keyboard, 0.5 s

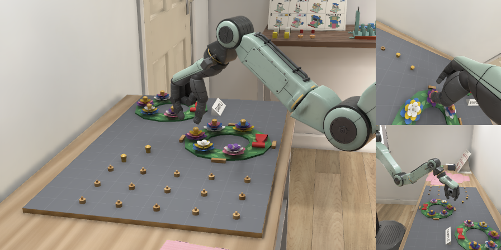R -10 457 1290, -2 100 2, -79 -3 62, 17, tips 19 31 149, 20 82 150, 8 53 89, -14 48 80. Camera 550, -1 35 94, 100 3 0

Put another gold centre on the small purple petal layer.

> a92 f14 s42 e1
